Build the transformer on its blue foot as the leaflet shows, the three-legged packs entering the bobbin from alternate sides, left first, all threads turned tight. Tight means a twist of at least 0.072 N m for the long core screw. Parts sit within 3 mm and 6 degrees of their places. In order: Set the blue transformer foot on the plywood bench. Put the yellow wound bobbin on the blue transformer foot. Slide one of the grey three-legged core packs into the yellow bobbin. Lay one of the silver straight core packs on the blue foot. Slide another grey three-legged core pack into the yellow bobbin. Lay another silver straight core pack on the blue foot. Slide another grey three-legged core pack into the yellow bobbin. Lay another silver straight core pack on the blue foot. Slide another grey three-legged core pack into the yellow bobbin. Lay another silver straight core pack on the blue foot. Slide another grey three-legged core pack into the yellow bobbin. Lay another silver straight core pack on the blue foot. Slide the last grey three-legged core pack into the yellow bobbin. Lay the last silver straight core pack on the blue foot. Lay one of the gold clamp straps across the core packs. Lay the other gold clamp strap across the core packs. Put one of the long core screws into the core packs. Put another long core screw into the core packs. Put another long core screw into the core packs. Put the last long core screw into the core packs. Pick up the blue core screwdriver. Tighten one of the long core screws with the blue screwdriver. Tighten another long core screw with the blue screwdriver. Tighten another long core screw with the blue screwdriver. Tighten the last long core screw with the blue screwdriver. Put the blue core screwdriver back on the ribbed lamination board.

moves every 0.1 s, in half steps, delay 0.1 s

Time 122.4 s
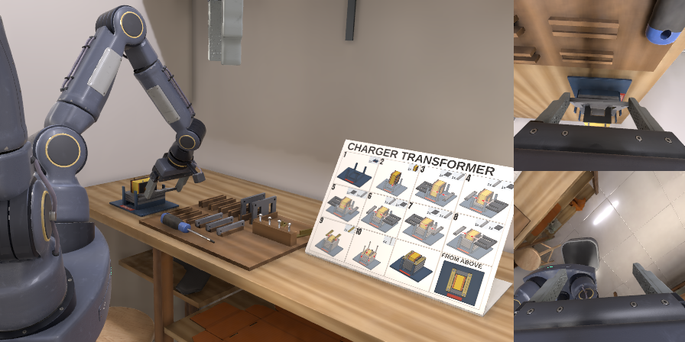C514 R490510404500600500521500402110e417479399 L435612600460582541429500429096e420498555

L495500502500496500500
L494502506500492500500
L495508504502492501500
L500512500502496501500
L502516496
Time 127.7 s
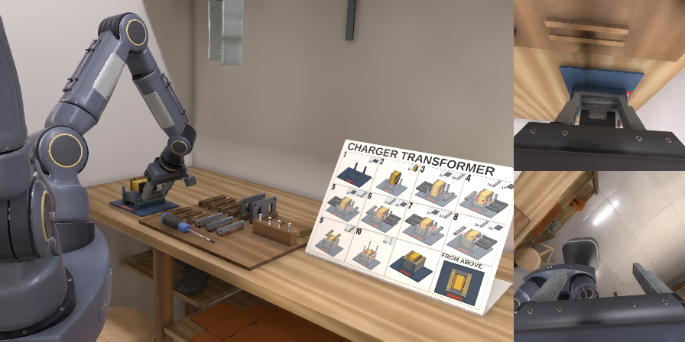C514 R490510404500600500521500402110e417479399 L427617608458582539433501426060e420502559

L518484483498494499540
L536470467497486496540
L546476465497468489540
L543490471497448485540
L543498475497440480536
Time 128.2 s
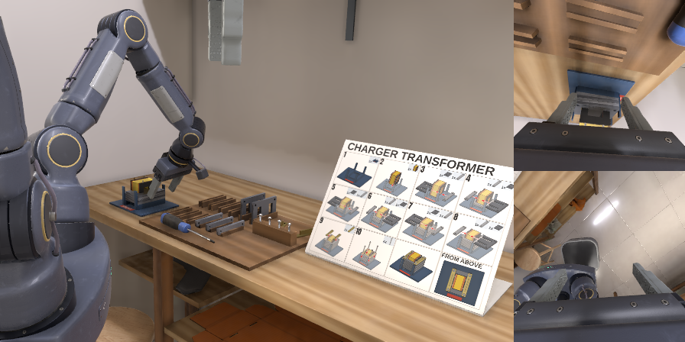C514 R490510403500600500521500402110e417479399 L435613602456585528451503413088e422501558

L546498473500438475500
L546496470503438472500
L546494470506438472500
L545492472509442471500
L543494471512444470500
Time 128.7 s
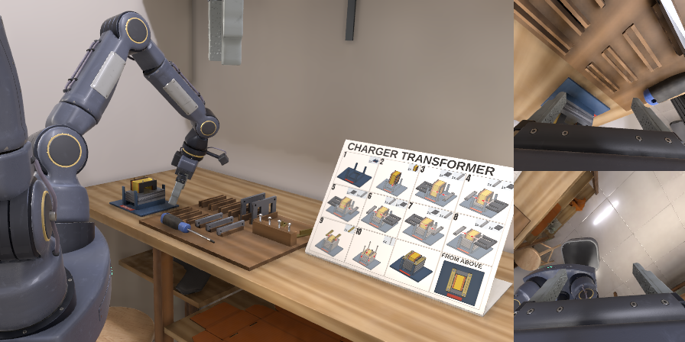C514 R490510404500600500521500402110e417479399 L448612595468594509506512401110e422501557

L541494470514442469500
L537492472516442470500
L534492475518444471500
L531494476520444470500
L528494477522444471500
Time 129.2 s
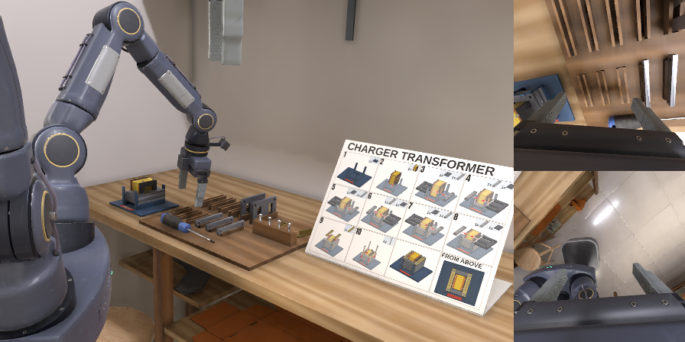C514 R490510404500600500521500402110e417479399 L458611588489599513558517421110e419495551

L527494478521444473500
L526494477522444476500
L522496480524442476500e519488465
L519496481526442480500e530492461
L518496480526440482500e545496454
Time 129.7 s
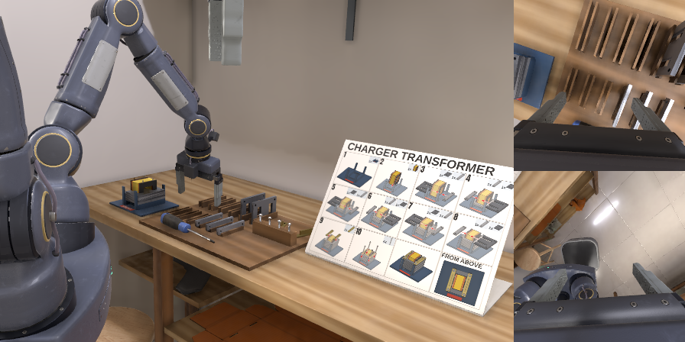C514 R490510404500600500520500402110e417479399 L464610583499595532593513464110e423492542

L518498480526438485500e558500447
L515498481524440488500e565508446
L515500481523438492500e568514445
L516500479523436494500e571522447
L517502477524436497500
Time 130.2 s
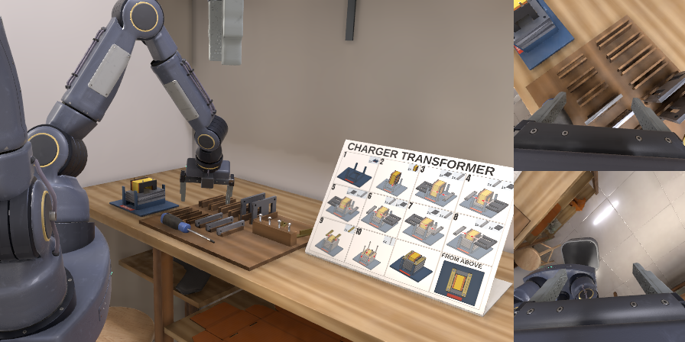C514 R490510403500600500521500402110e417479399 L469610578485586549597505522110e440494528

L518504475521438500500
L520504475517438502500
L522504476515440506500
L518504480510454507500
L510504485506468506500
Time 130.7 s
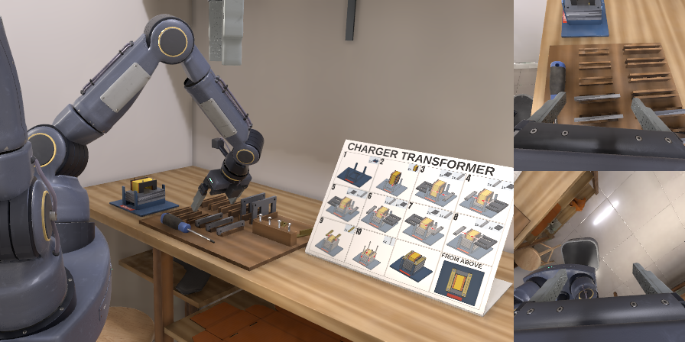C514 R490510403500600500521500402110e417479399 L475611571456577546573501569110e456506520

L504502493504484502500
hold
L498500499500500500500
hold
L496502503
L486518513
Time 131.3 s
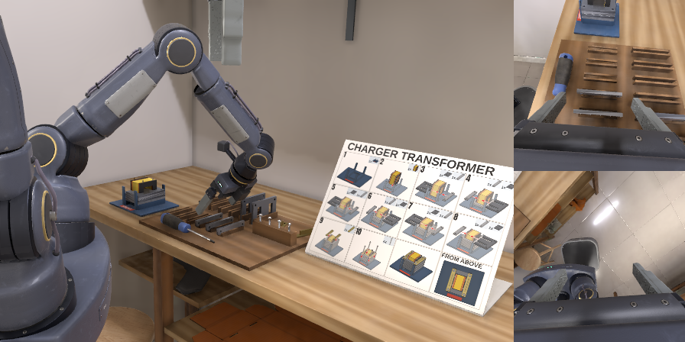C514 R490510403500600500521500402110e417479399 L475611570452576543567500574110e458508520

L475536521
L473540522
L476532519499500497500
L485516510
L495504504
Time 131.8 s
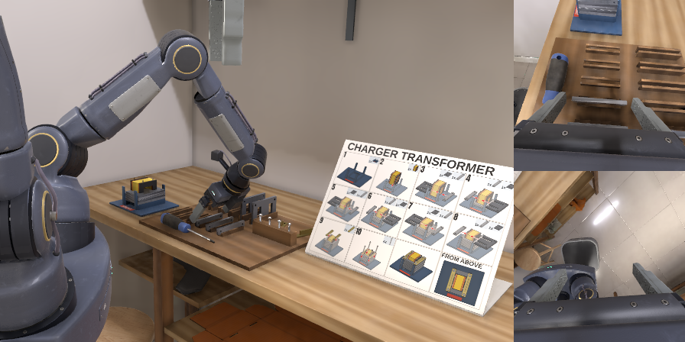C514 R490510403500600500521500402110e417479399 L470620575452577543567500574110e460511523

hold
hold
L498498499500500500496
hold
hold
L498498499500500500496
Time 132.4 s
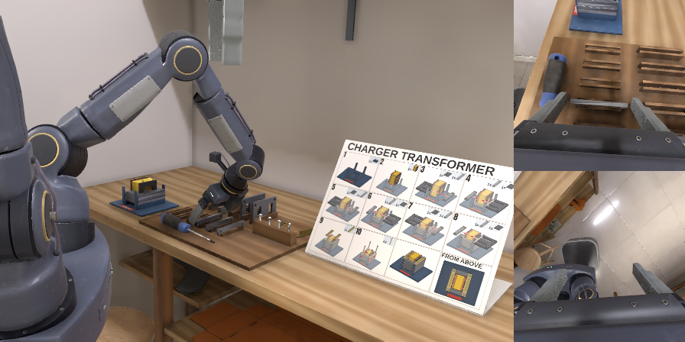C514 R490510403500600500521500402110e417479399 L470620575452577543567500574106e460511523

L498498499500500500496
L497500501500500500496
L497500501500500500496
L498498499500500500496
L498498499500500500496
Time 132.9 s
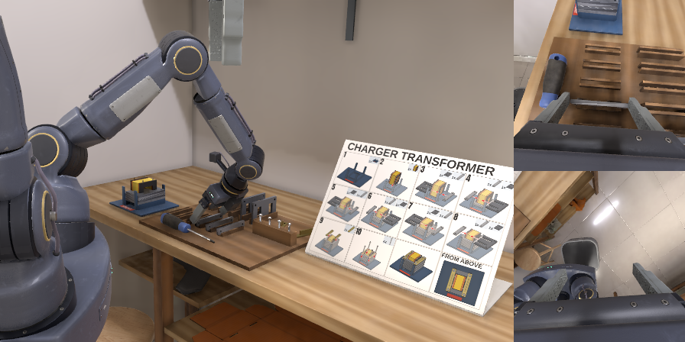C514 R490510403500600500521500402110e417479399 L470620575452577543567500574096e461512523

L498498499500500500496
hold
L500498500500500500496
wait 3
L498476499
L495452502499500497500
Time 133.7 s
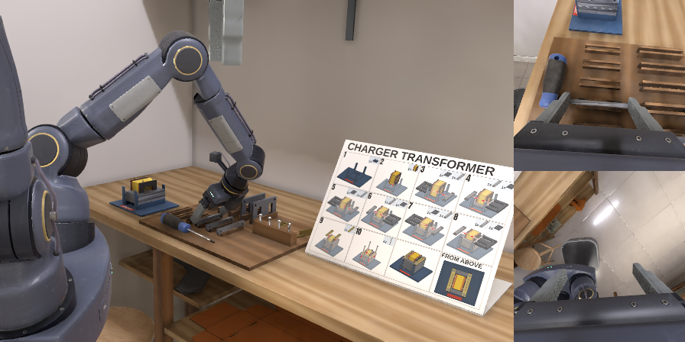C514 R490510404500600500521500402110e417479399 L470618575452576543567501574096e460511523

L480446512495500493500
L460454524489500487500e432446538
L436462543478500477500
L421466555471500469500
L412470567467500464500
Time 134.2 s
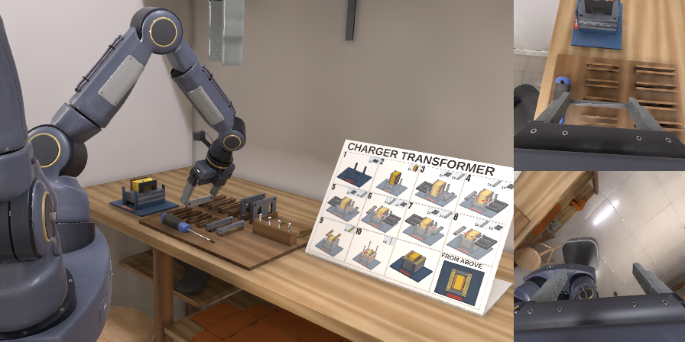C514 R490510403500600500521500402110e417479399 L458607584466589531568500574096e438495534

L415474566467498464500
L414476572467498464500
L418478572467500464500
L420478573469500465500
L417478576472500467500
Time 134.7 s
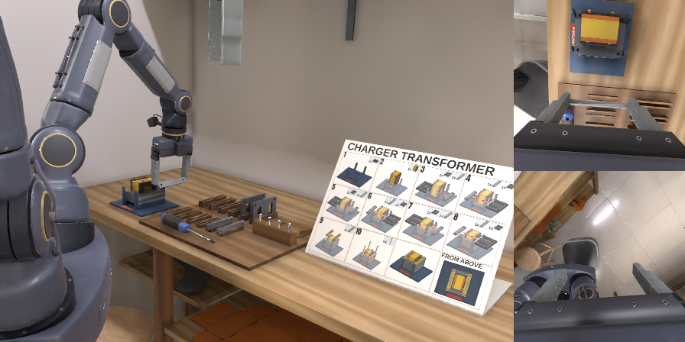C514 R490510404500600500520500402110e417479399 L436601603497600501567501574096e411492549

L416482577471500469500
L415488575471500469500
L413498574472500467500
L416512568474500468500
L423538554474500468500
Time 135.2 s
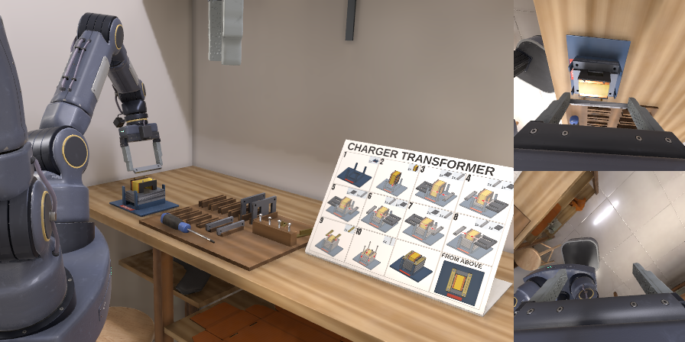C514 R490510404500600500521500402110e417479399 L415599623525594476567501574096e404507569

L436560539474500468500
L457566518479500475500
L479552500488500484500
L494526494495500493500
L497508496
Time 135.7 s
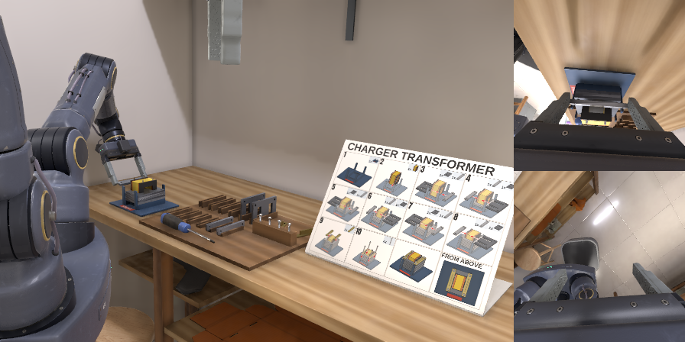C514 R490510404500600500521500402110e417479399 L405613628542582462567500574096e395527583

hold
hold
L505504491500506500500
L510508485500510500500
L514508482500508500500
L514504487
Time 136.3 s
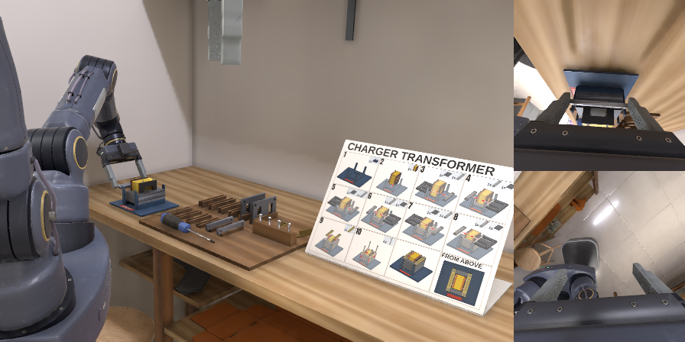C514 R490510404500600500521500402110e417479399 L406615626540582460570500571096e397527583

L508502493
L504500497
L505500496500494500500
L506500492500490500500
L504502493
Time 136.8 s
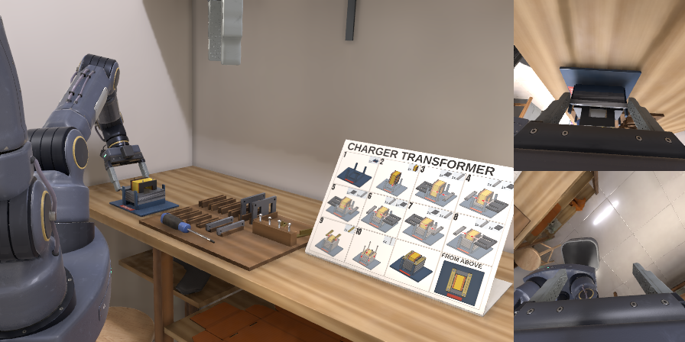C514 R490510404500600500521500402110e417479399 L409616625541582461569500572096e398526582

L501504494
L499508497
L499510497
hold
L500502496500500500505
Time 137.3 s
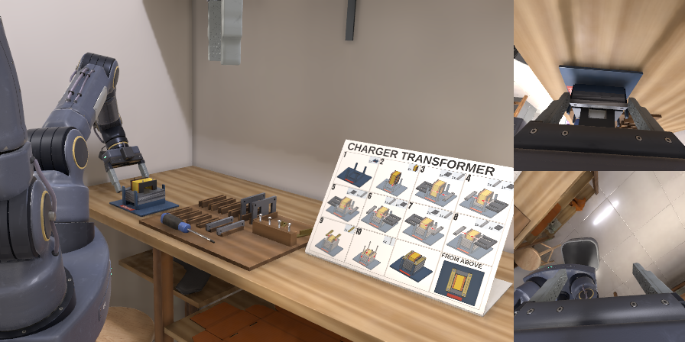C514 R490510404500600500521500402110e417479399 L409617624542582461568500574095e397526582

L501502494
L504500493
hold
hold
hold
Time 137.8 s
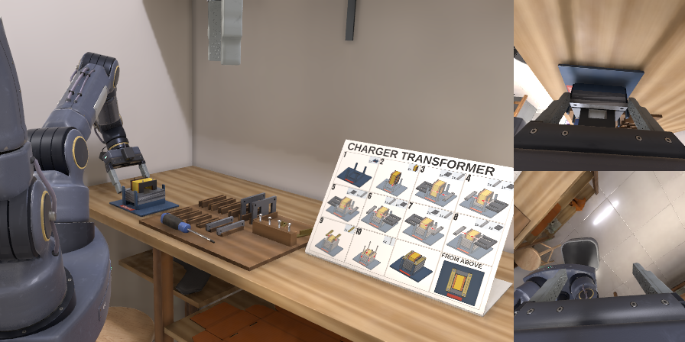C514 R490510404500600500521500402110e417479399 L410617624542582461568500574096e398526582

hold
hold
hold
hold
L499500497500500500510
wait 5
L492498502
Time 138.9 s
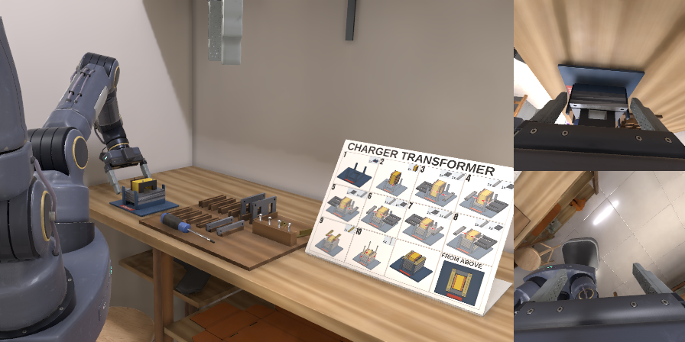C514 R490510404500600500521500402110e417479399 L410617624542582461568500574106e398526582

L484498509
L483498511
L490496506
hold
hold
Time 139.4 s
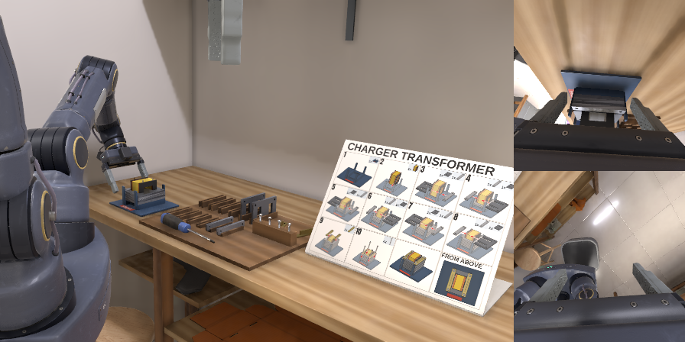C514 R490510404500600500521500402110e417479399 L407617626542582461568500574106e396528583

hold
L498498499500500500460
L498498499500500500460
L499498497502500501460
hold
L499498497500500500463
hold
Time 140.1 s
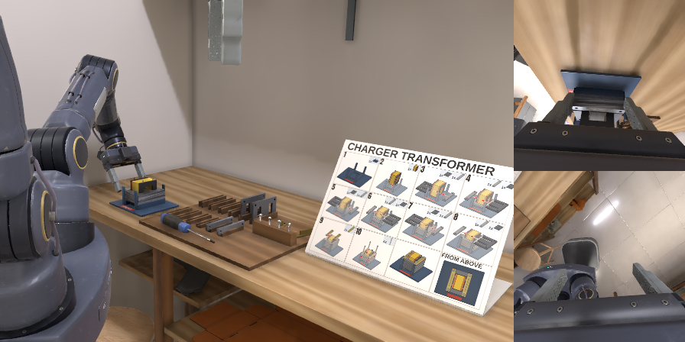C514 R490510404500600500521500402110e417479399 L407617626542582461568500574068e397528583

hold
hold
L503498495
L510498490
L511498488
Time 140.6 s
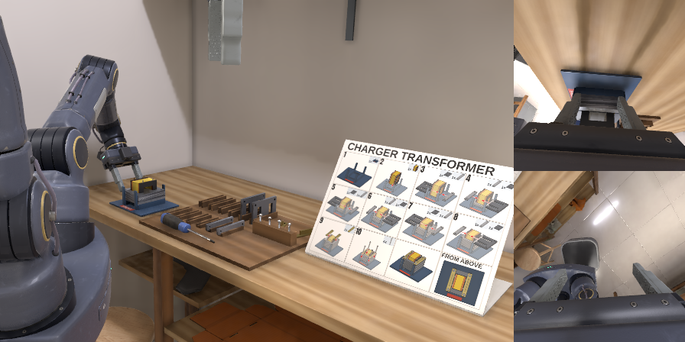C514 R490510404500600500521500402110e417479399 L408617625542582461567501574060e397527583

hold
hold
L499498497
hold
L494484503502500501540
L483462516506500506540
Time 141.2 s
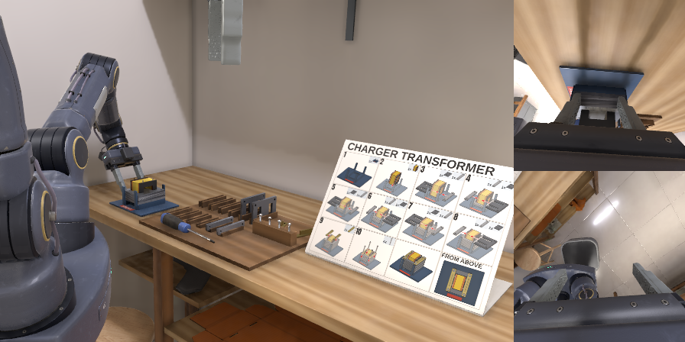C514 R490510404500600500521500402110e417479399 L408616624542582461568500574060e397526582

L499442506515500515540
L539432478526500528540
L577438453533500536527
L595454442536500539500
L598476444532500538500
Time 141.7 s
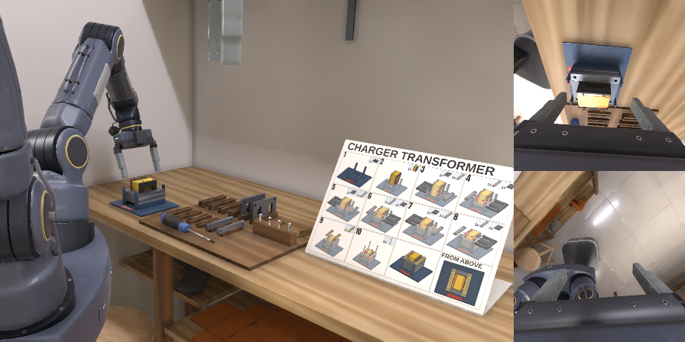C514 R490510403500600500520500402110e417479399 L421602618519596482567500574110e407502564

L606490446530500534500
L612498447529500531500
L615502450527500530500
L615504455525500529500
L616506457526500528500
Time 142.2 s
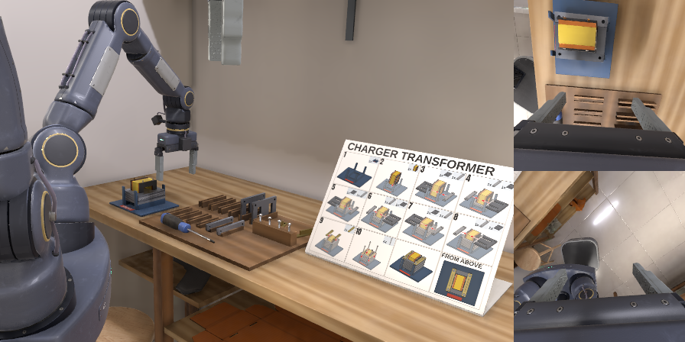C514 R490510404500600500521500402110e417479399 L450602605491599508567501574110e422495549

L618506461526502528500
L620506462524500527500
L619504464524500524500
L618500465524500524500e604564454
L616498465524500527500
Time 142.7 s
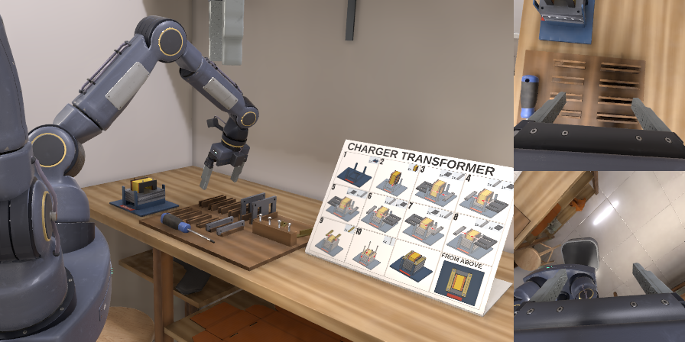C514 R490510404500600500521500402110e417479399 L482603596468590529567500574110e451507536

L616498462524500527500
L599496462520502522500
L574496467517502516500
L540496480510500510500
L516498491
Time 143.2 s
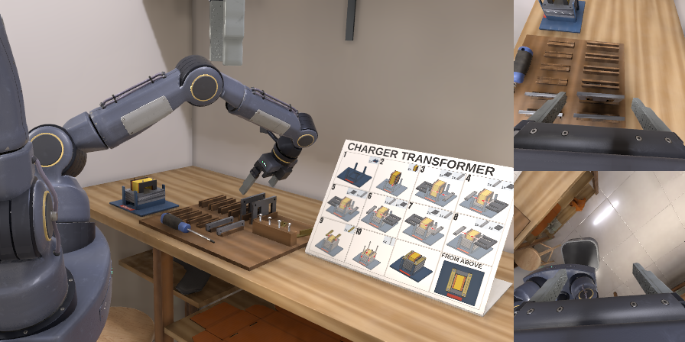C514 R490510403500600500521500402110e417479399 L505602587452576544568500574110e469527526

hold
hold
hold
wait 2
L496500503
hold
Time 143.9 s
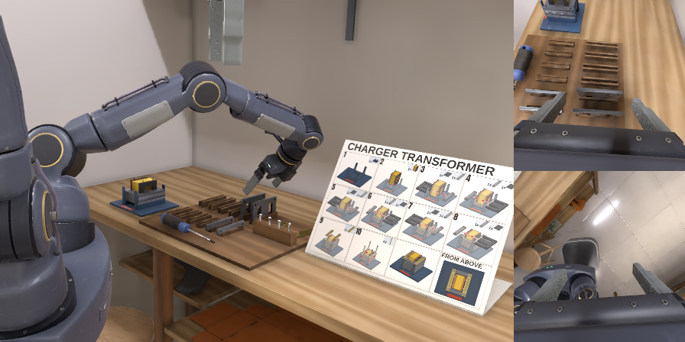C514 R490510403500600500521500402110e417479399 L505602587452576544568500574110e470528526

L497498501
hold
hold
L485518510
L473538522
L471542525
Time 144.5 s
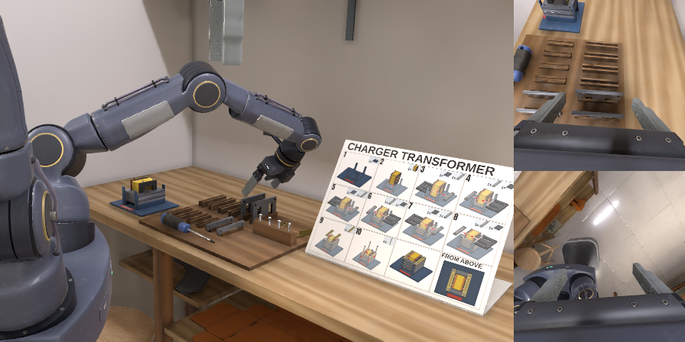C514 R490510403500600500521500402110e417479399 L503606590452576544568500574110e470528527

L479532518
L486518509
hold
hold
L498498499
L497498501501500498460
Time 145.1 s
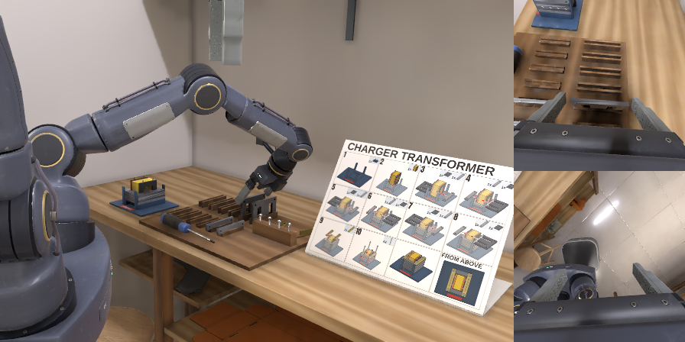C514 R490510403500600500521500402110e417479399 L500611592452576544568500574110e470529529

L497498501501500498460
L498498499500500500460
hold
hold
L498498499500500500460
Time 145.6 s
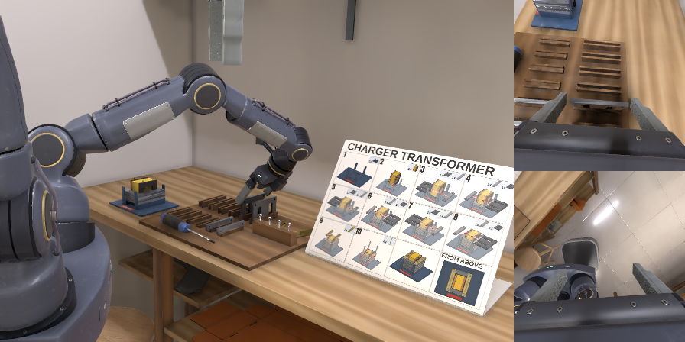C514 R490510403500600500521500402110e417479399 L500611592452576544568500574096e470529529

L498498499500500500490
L498498499500500500490
L498498499500500500490
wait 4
L498474499
L498450499
L496434500499500497500
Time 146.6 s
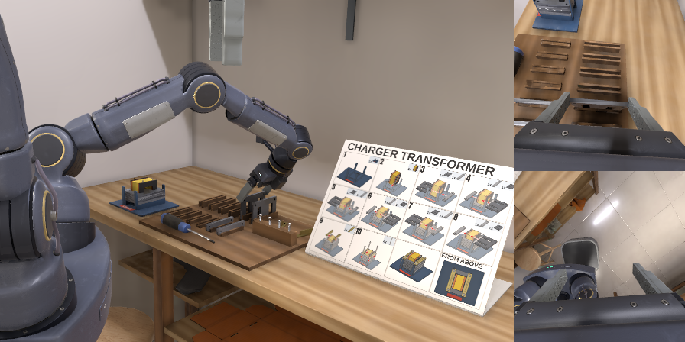C514 R490510404500600500521500402110e417479399 L500606592452576544568500574096e469526528

L487436502497500496500
L457454513490500490500
L425478526483500482500
L400494539476500473500
L391500546471500469500
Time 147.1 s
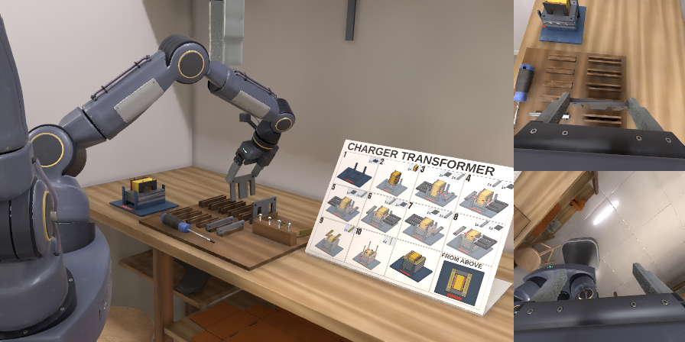C514 R490510403500600500521500402110e417479399 L486597597463587534568500573096e454509534

L391502551469498465500
L392502554469498465500
L396498555471500469500
L395494557471500469500
L397490554473500470500
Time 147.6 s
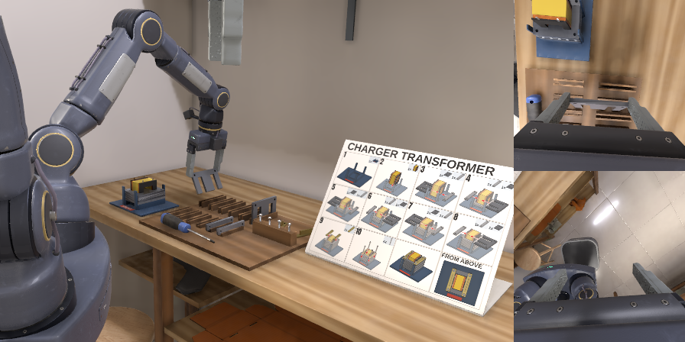C514 R490510404500600500521500402110e417479399 L458598612492599507567500574096e427499551

L392486554475500471500
L391484551476500473500
L385482550476500473500
L388484545477500474500
L385486541477500474500
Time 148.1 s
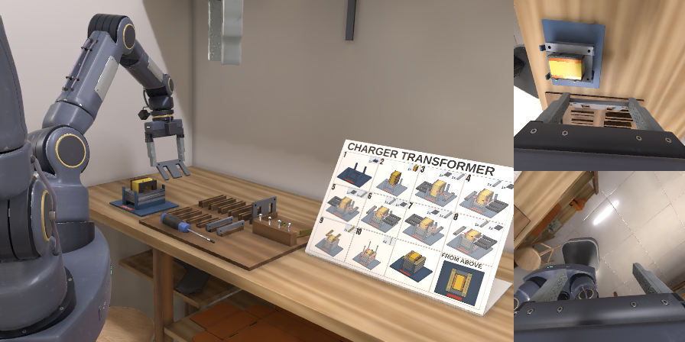C514 R490510404500600500521500402110e417479399 L429595626517597484567500574096e410504565

L384496535479500475500
L381508532477500474500
L392534524477500474500
L412558516478500477500
L443562508484498483500
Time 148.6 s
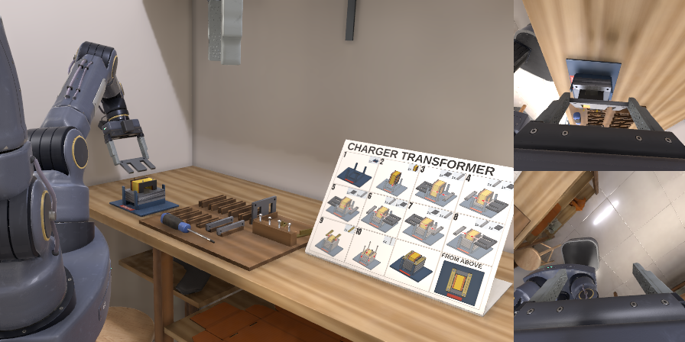C514 R490510404500600500521500402110e417479399 L401601634538586465567500574096e395525582

L470552502490498488500
L489528499495500493500
hold
L499498497
hold
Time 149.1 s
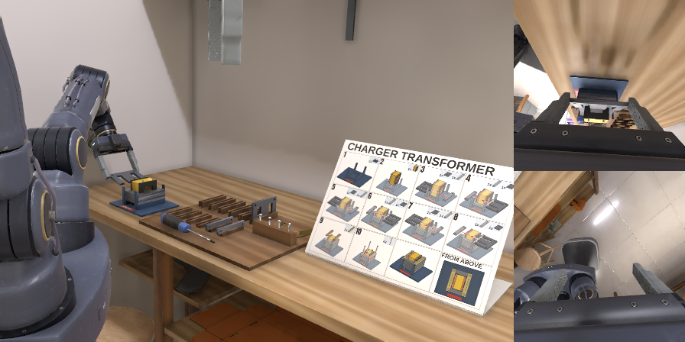C514 R490510404500600500521500402110e417479399 L397608635543582461567500574096e390534586

L499498497
L506502494500506500500
L512506490500510500500
L516506488
L514504487
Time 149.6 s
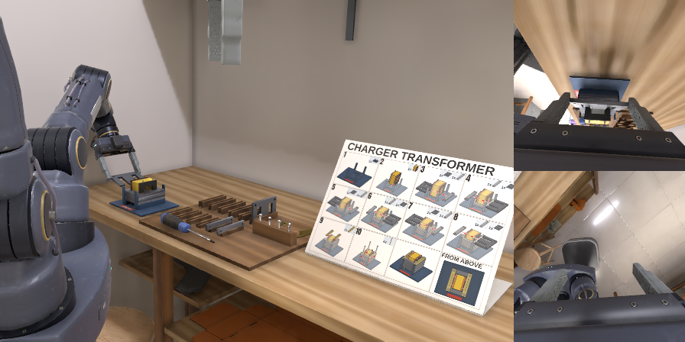C514 R490510404500600500521500402110e417479399 L400610633541582460570500571096e392534586

L509500491
L505498496
L503498495498496499500
L504502488498492499500
L503506490500492500500
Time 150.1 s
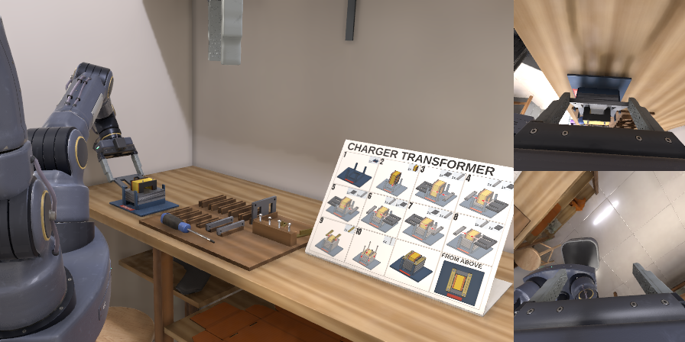C514 R490510404500600500521500402110e417479399 L401611632542581460568500573096e393532585

L498510495
L496516498
L496520500
L498512499
L499506497502500501490
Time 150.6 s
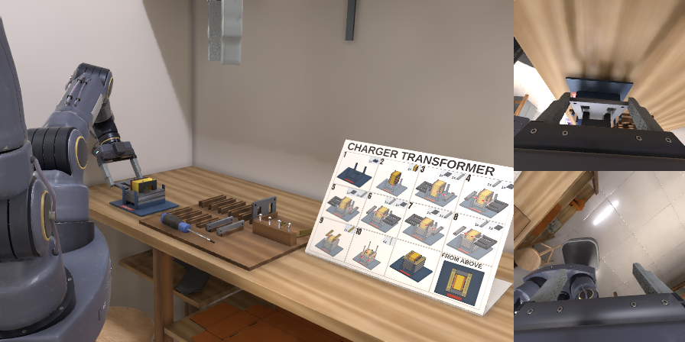C514 R490510404500600500521500402110e417479399 L401614631543581461567500574095e392533586

L504504493502500501490
L511502488502500501490
L518500483
L524498476
L526498473
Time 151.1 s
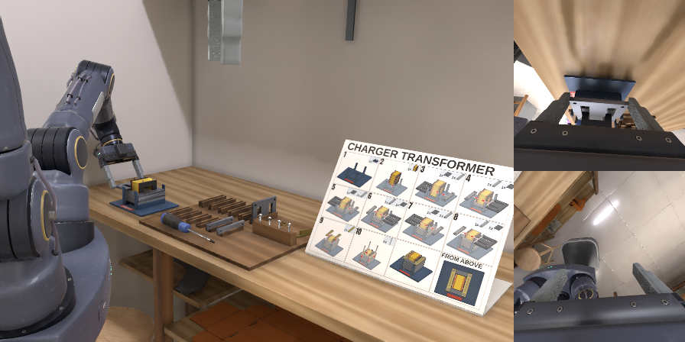C514 R490510404500600500521500402110e417479399 L405615628543582461567500574096e395529584

L526498473
L520498479
L515500485
L509500491
hold
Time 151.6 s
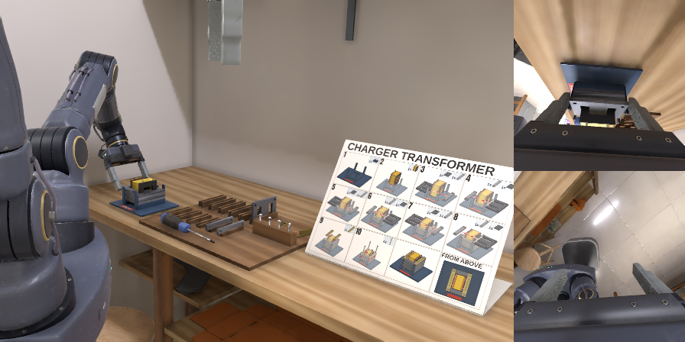C514 R490510404500600500521500402110e417479399 L409615624543582461567500574096e397525582

hold
hold
L499502497500500500510
hold
hold
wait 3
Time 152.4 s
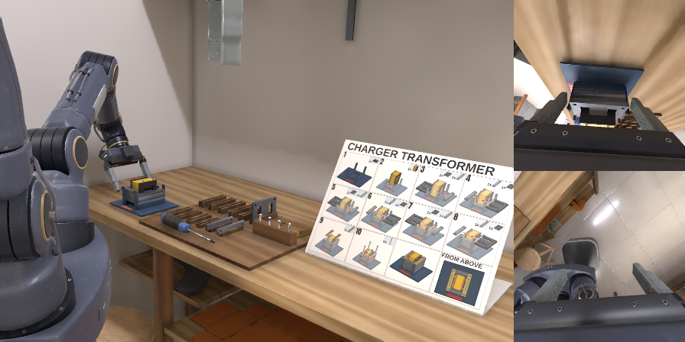C514 R490510404500600500521500402110e417479399 L409615624542582461567500574106e397525582

L492496507
L479494518
L474496518
hold
L496498500
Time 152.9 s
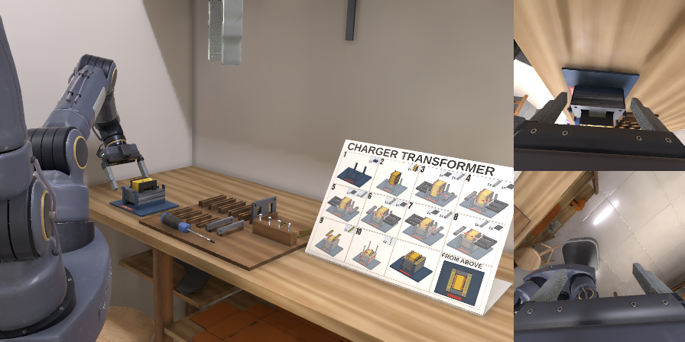C514 R490510404500600500521500402110e417479399 L406615627542582461567500574106e395528583

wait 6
L499498497500500500460
L499498497500500500460
L499498497500500500460
hold
hold
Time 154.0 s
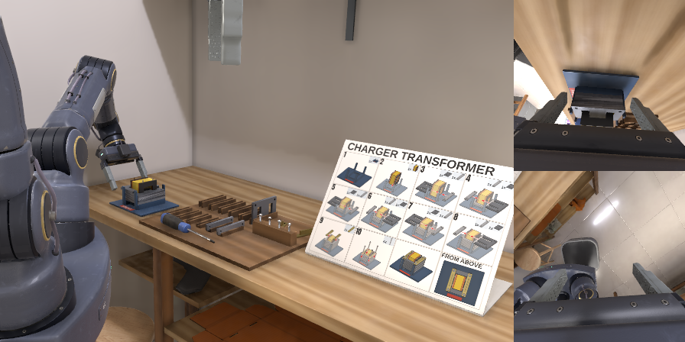C514 R490510404500600500521500402110e417479399 L406615627542582461567500574102e395528583

L498498499501500498465
hold
hold
hold
hold
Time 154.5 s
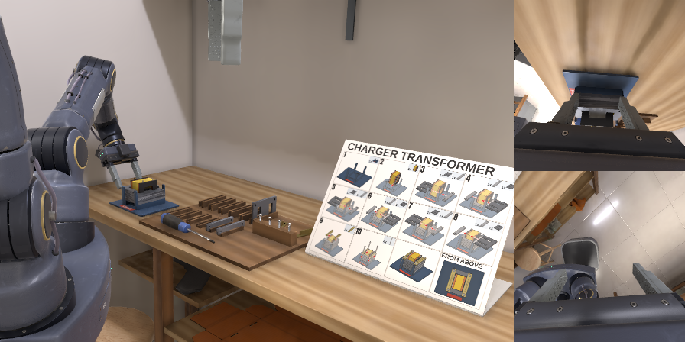C514 R490510404500600500521500402110e417479399 L406615627543581461567500574061e395528583

hold
hold
L503498495
L510498490
L513498484
L513498484
